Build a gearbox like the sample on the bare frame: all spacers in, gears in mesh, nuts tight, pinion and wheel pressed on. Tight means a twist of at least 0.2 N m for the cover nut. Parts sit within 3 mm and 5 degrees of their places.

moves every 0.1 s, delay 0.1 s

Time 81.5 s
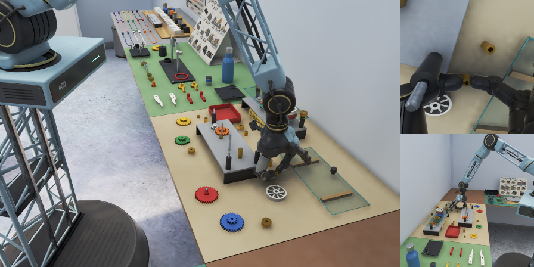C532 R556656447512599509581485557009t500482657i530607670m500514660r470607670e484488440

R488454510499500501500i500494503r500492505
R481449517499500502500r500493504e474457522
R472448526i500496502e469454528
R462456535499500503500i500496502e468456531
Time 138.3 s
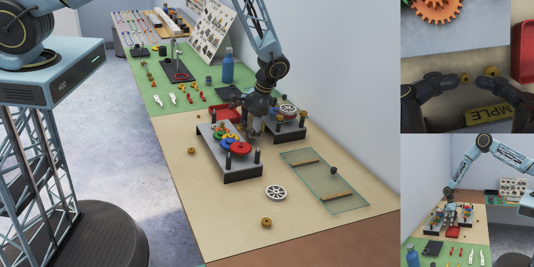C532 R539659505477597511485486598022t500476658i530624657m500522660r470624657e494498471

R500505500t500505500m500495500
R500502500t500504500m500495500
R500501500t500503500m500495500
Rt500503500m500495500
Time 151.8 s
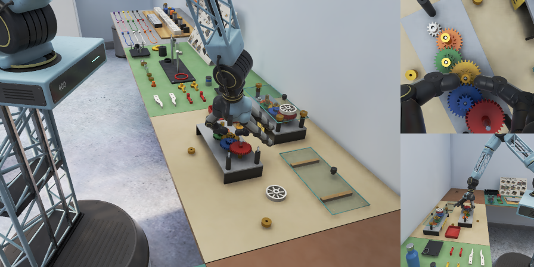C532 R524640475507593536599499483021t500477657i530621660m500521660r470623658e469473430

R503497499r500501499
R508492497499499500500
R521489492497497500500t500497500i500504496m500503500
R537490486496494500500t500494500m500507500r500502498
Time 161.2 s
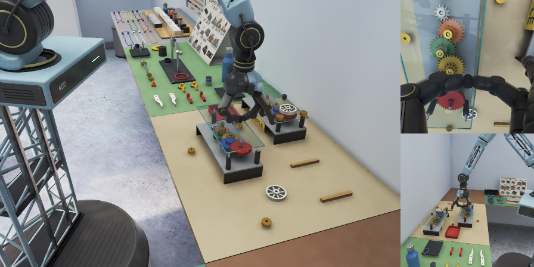C532 R530633480500600501595499531011t500483657i530595676m500517658r470600674e470465472

R500507500
R500507500
R500507500
R500506500
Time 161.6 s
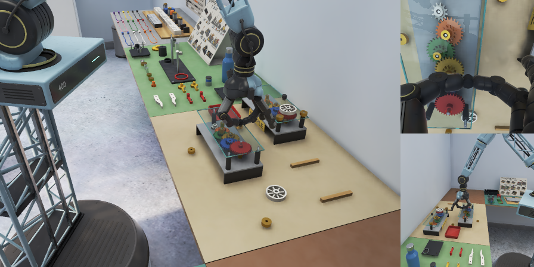C532 R530636480500600501595499531011t500483657i530595676m500517658r470600674e472467472

R500506500
R500505500
hold
hold
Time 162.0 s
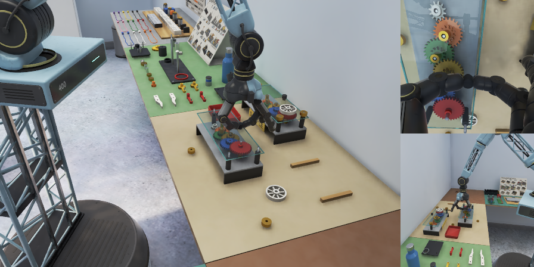C532 R530638480500600501595499531011t500483657i530595676m500517658r470600674e473468472

Rt500512493m500482491r500499500
Rt500504498m500493498
Rt500499500m500499500r500501500
Rm500499500r500501500
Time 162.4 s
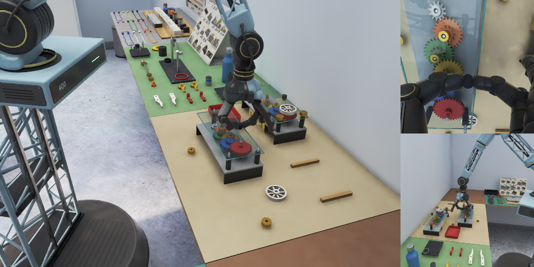C532 R530638480501600501595499531012t500483657i530595676m500518659r470599675e473468472

Rt500499500m500500499
hold
Rt500497500m500502500
Rt500495499m500504500
Rm500504500
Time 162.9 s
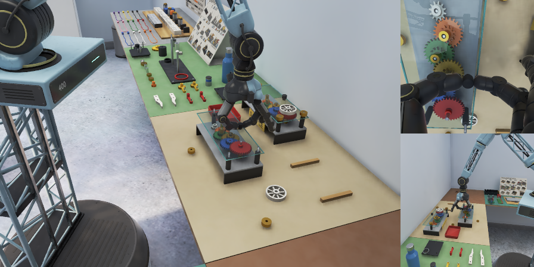C532 R530638480500600501595499531017t500480657i530595676m500520659r470600675e473468472

Rt500497500i500502499r500502499
Rt500498501i500515492m500500501r500512492
R500494500i500517491m500500501r500517488
R500484500i500516490r500517488
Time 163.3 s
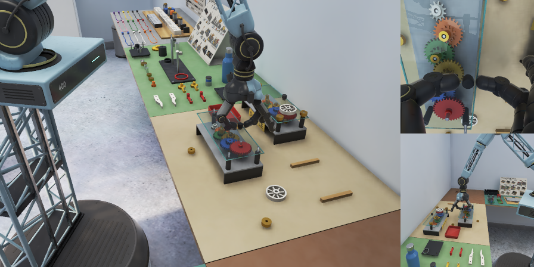C532 R530638480500600501595500531024t500476657i530603672m500523659r470606671e473468472

R498468500500505500500t500496501i500515489m500504501r500513490
R495452499500514500500t500495501i500513490r500508493
R489442499500526499500r500505496
R481440499500538499500i500505496
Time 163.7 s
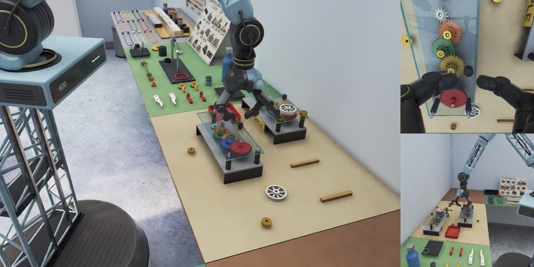C532 R529624480501600500598499518030t500472658i530621660m500526660r470622659e461457474

R473447499500545499500t500499500m500501500r500502499
R467459498500548499500
R460473497499548500500
R453487497499547500500r500501499
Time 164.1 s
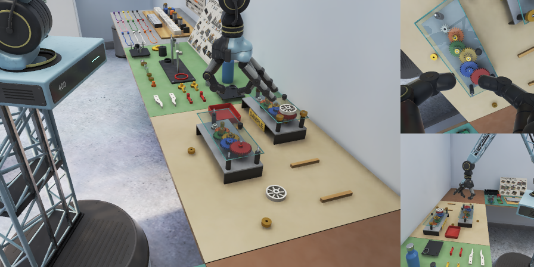C532 R518604479504600499590496457033t500471658i530624657m500527660r470624658e441443481

R449499497499545500500
R449514497499541500500
R457529497499534501500r500502498
R472548498499523501500
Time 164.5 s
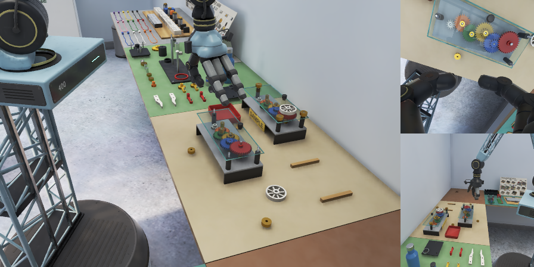C532 R498605478503600497549496413033t500471658i530624657m500527660r470623658e433440487

R485561498499513501500
R493566499499507500500
R495564499499505500500
R497562500500504499500
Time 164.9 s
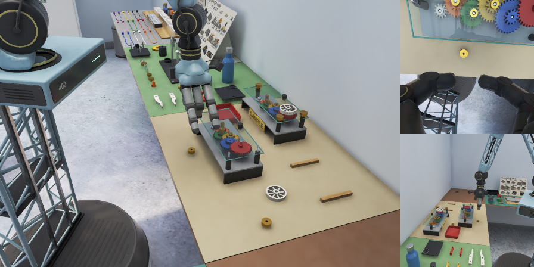C532 R492630477501600495531495405033t500471658i530624657m500527660r470623659e455454491

R499559500500503499500r500503497
R499547500501502499500
R499532500
R500515500
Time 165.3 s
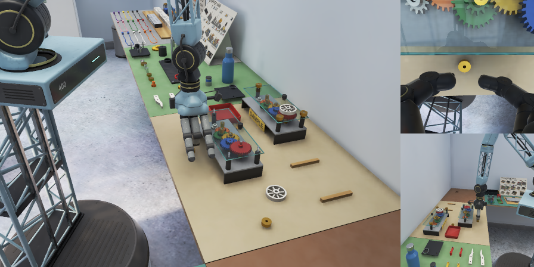C532 R491651477501600495527495404033t500471658i530624657m500527660r470622659e473469487

R501505500500500500500
hold
hold
hold
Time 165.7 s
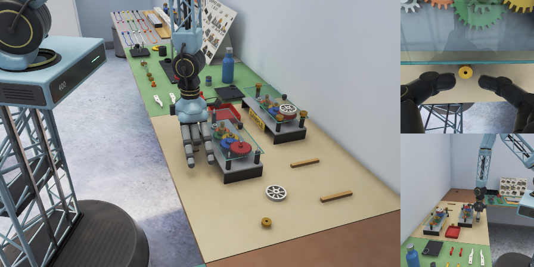C532 R491654477501600495527495404033t500471658i530624657m500527660r470622659e474470487

hold
R499507500
R499513500
R499517500
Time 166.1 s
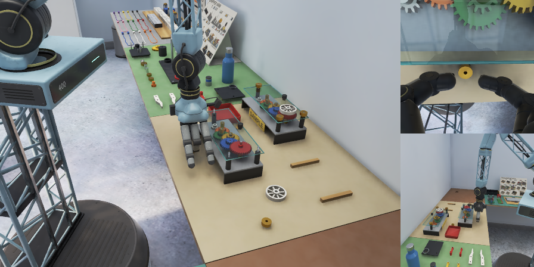C532 R491655477501600495527495404033t500471658i530624657m500527660r470622659e476472486

R500514501t500502500m500498500r500502498
R500511500t500505500m500495500
R500506500m500495500
R500503499t500504500m500495500r500503497
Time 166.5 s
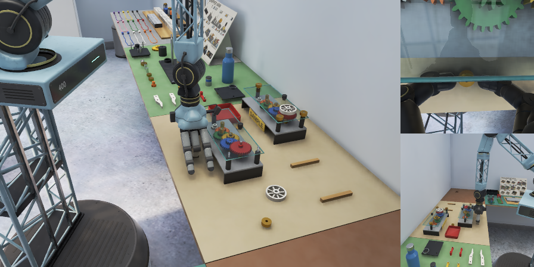C532 R491661477501600495527495404028t500473658i530624657m500524660r470622660e479477485

Rt500503500m500495500
Rt500498500m500495500
R500500500t500500499i500499501m500497498r500503497
Rt500502498i500494505m500494496r500499500
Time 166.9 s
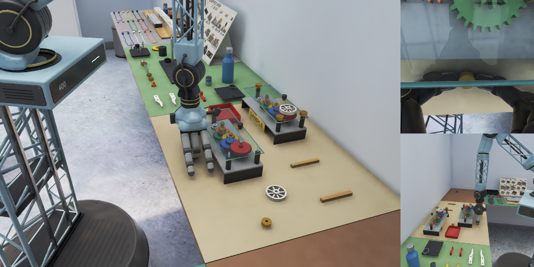C532 R491661477501600495527495404023t500474658i530624657m500520661r470621660e479477485

Rt500506497i500493506m500492495r500496504
Ri500492506r500493505
Rt500507498i500492506m500492497r500494504
Rt500506498i500492506r500492505
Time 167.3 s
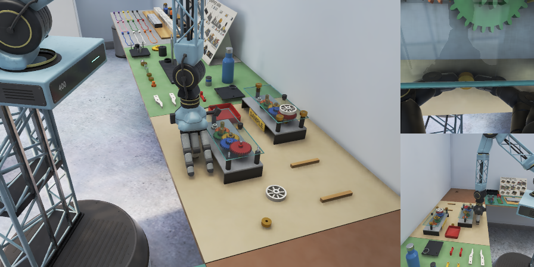C532 R491661477501600495527495404020t500475657i530616664m500519659r470614666e480477485

R500496500i500492505r500492505
R500489500i500492505r500492505
R500480500i500492505r500492505
R500471500i500492505r500493504
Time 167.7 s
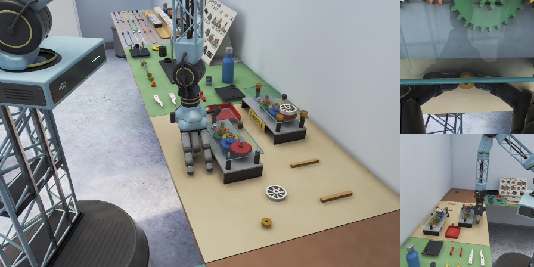C532 R491658477501600495527495404020t500476657i530607670m500519659r470605671e476473486

R500462500500499500500i500492505
R500452499
R501444499500498500500i500497501r500498501
R501439498
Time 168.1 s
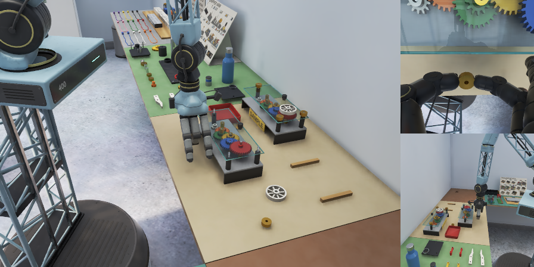C532 R491642477502600495528495404020t500476657i530599675m500519659r470599675e461458489

R502437498500498500500
R503435496500498501500i500497501r500498501
R505434494500497501500
R509433490500495501500
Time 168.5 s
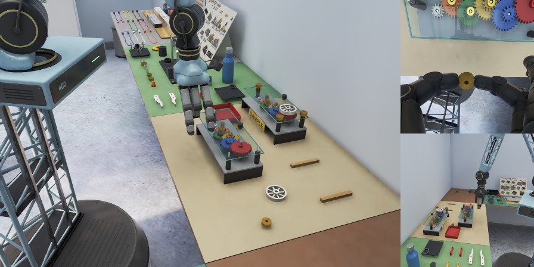C532 R492616476502600496531495405020t500476657i530596676m500519659r470598675e436442490

R514441483500493501500
R524465470500489501500
R533489460500485501500
R538505455500482502500
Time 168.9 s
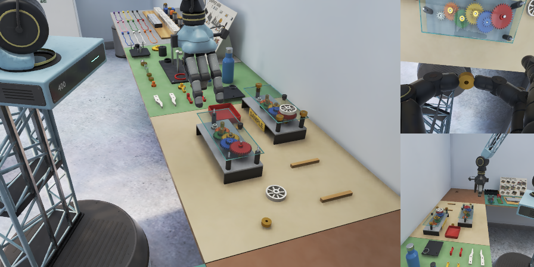C532 R499596467503600497542496409020t500476657i530595676m500519659r470597676e428438483

R537511456500480501500
R533521458500479500500
R529538464500478500500
R523554471500479500500
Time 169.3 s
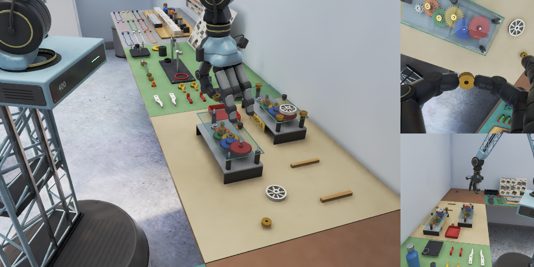C532 R513603450502600498566497425020t500476657i530595676m500519659r470597676e446446474

R516563480500483500500
R509560488500488500500
R504548495500492499500
R501532499
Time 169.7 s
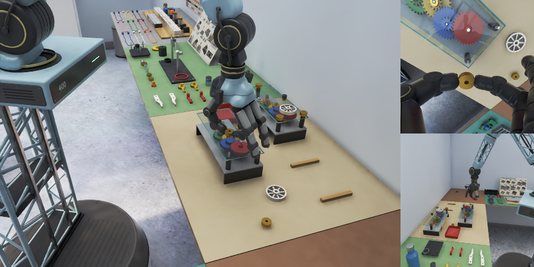C532 R519627442500600499581499442020t500476657i530595676m500519659r470597676e464460465

R499515500
R499504501500500499500
hold
hold
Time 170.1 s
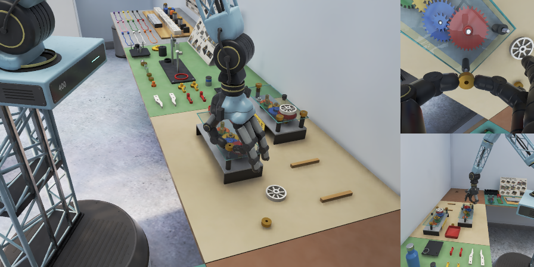C532 R519632442501600499582498443020t500476657i530595676m500519659r470597676e467462464

R500503499499500499500
R500506499499500498500
R500508500
R500507500
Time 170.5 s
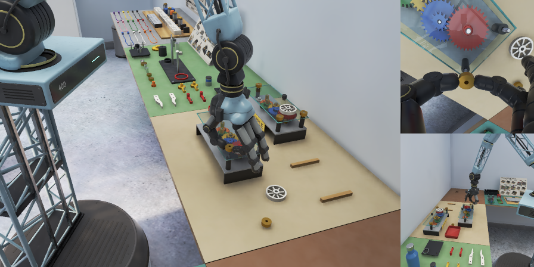C532 R519634442503600498582496443020t500476657i530595676m500519659r470597676e467463463

R500506500
R500506500
R500505500
R500504500
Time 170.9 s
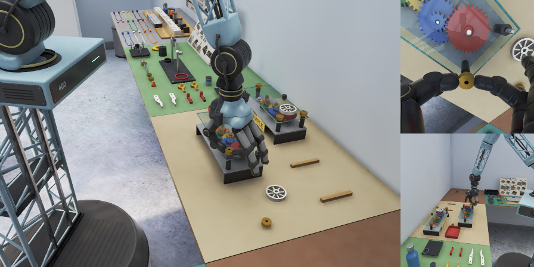C532 R519637442503600498582496443020t500476657i530595676m500519659r470597676e469464463

R500502500
hold
hold
R500501500t500503499m500496499
R500501500499500499500t500501500m500499500
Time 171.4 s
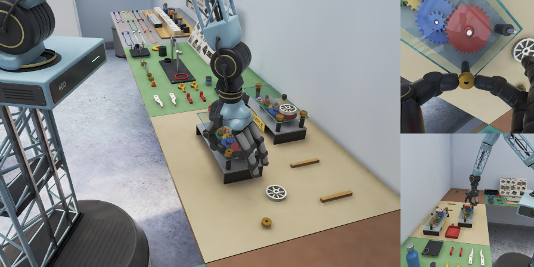C532 R519638442503600498582496443020t500476657i530595676m500519660r470597676e470465463

R499501500t500499500m500501500
R499501501t500499500
Rt500498500m500501500
R498501500
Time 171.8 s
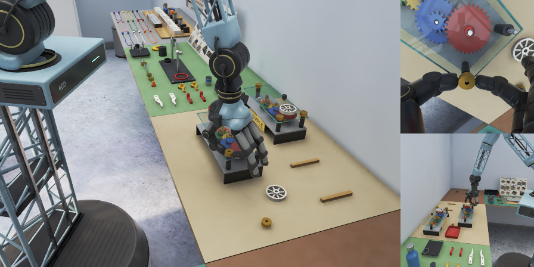C532 R519638442504600497582495443024t500475658i530595676m500521660r470597676e470465463

R492500499t500496500m500503500
R485500498t500497500m500503499
R478500497t500498500m500502499
R479500495
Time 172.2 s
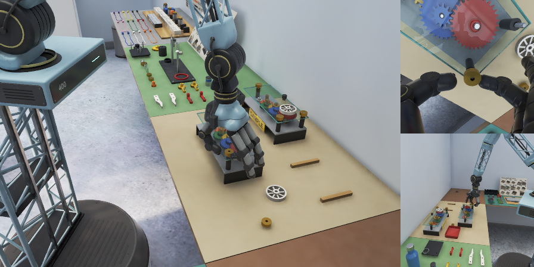C532 R514638441504600497582495443033t500472657i530595676m500528661r470597676e468463462

R505500484m500497498
R533500475m500497499
R531501488i500515492m500499500r500513492
R511500512i500517491m500500501r500517490
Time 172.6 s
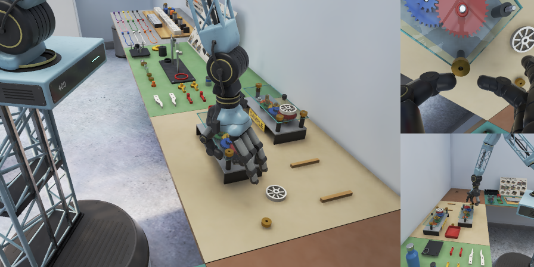C532 R521639435504600497582495443031t500471657i530598675m500525659r470599675e470466458

R503498525i500517490r500516490
R512499525t500502500i500512492r500512492
R521501515
R520500510t500505499
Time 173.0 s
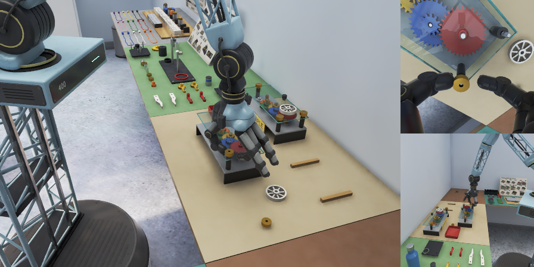C532 R524638443504600497582495444034t500469659i530616664m500525660r470618663e471466464

R495499517
R468500525t500505499i500501499
R469499511t500501500i500503497r500502498
R488499488i500505496r500504497
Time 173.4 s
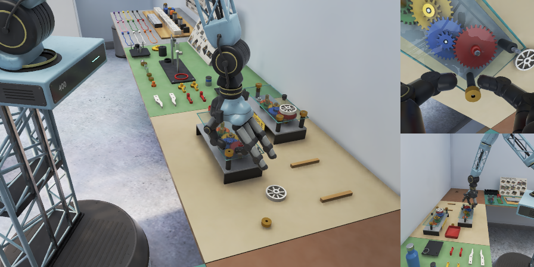C532 R517638450505600497582494444029t500473658i530618662m500526660r470619662e469464468

R498501475t500499500i500505496r500504496
R488501476
R478499485r500503497
R480499490m500494498r500503498
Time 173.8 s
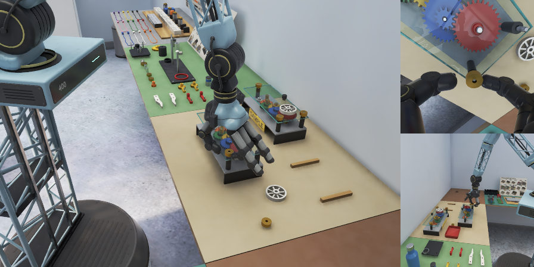C532 R514638442504600497582495443035t500472658i530623659m500531662r470619662e468463462

R505500482m500493497r500503498
R533500474m500495498r500504496
R531501488i500501499m500499500
R511500512i500502499m500501501r500504496
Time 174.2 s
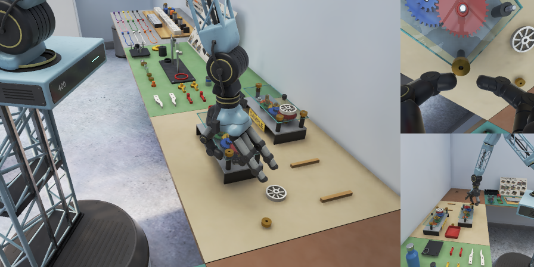C532 R521638435504600497582495443029t500472658i530623658m500524659r470620661e470466458

R503499525m500502501r500503497
R512500525r500503497
R522501516
R521499511t500504499i500502498r500503497
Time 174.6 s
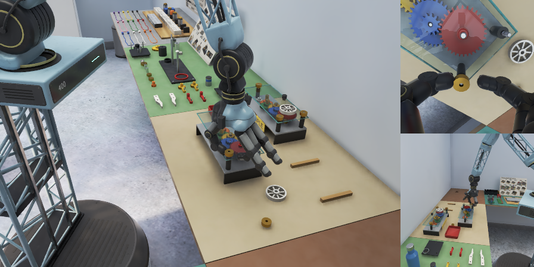C532 R524638443504600497582495444034t500469659i530623659m500526660r470619662e471466464

R495499517t500505499r500503497
R467500524r500503497
R469499511t500501500r500503497
R489499489r500504497
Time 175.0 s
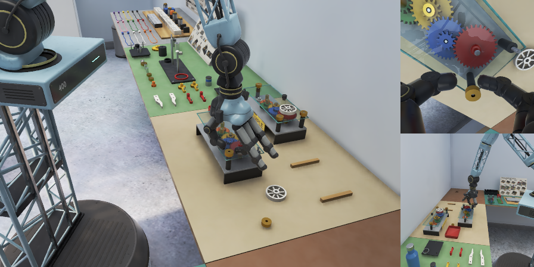C532 R517638450505600497582494444030t500473658i530623659m500526660r470616664e469464468

R498501476t500499500
R488501475
R478500484m500496499r500505496
R476500492m500494498r500505496
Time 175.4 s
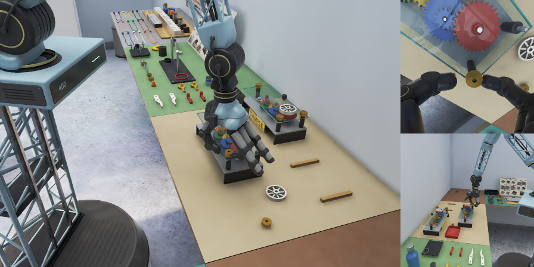C532 R514638442504600497582495443035t500472658i530623659m500530662r470621661e468463461

R483500498m500494498
Rm500495498
Rm500499500r500502498
Rm500501500
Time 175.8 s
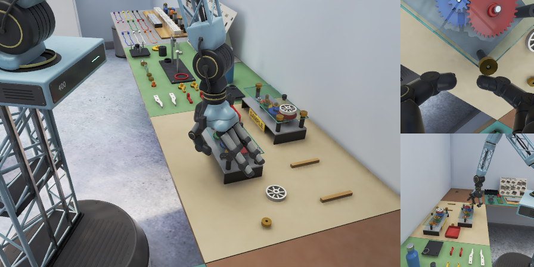C532 R510638441504600497582495443029t500472658i530623659m500524659r470623659e466462460

hold
R512500492r500503497
R534500478
R538500480
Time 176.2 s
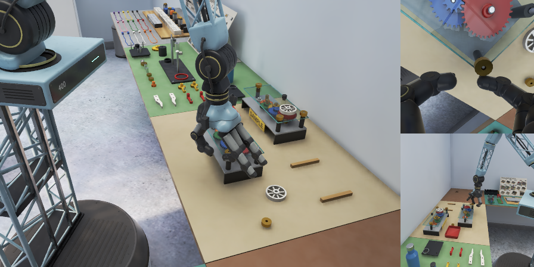C532 R515638438504600497582495443030t500472658i530623659m500525660r470622659e468464459

R520500500
R504499520
R507499526
R517500520500500499500t500503499
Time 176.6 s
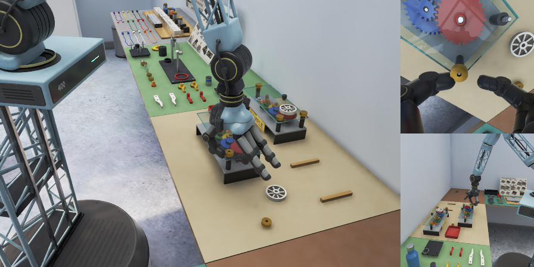C532 R521638441504600497582495444034t500469659i530623659m500525660r470622659e470465462

R524500512
R510499513t500505498
R479500523t500506498
R465500520t500503499
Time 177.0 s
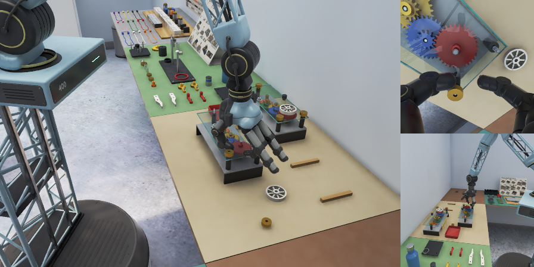C532 R523638448504600497582495444030t500472657i530623659m500525660r470622659e471465466

R478499499t500500501
R495500481
R494501475t500499500m500499500
R483500480t500499500
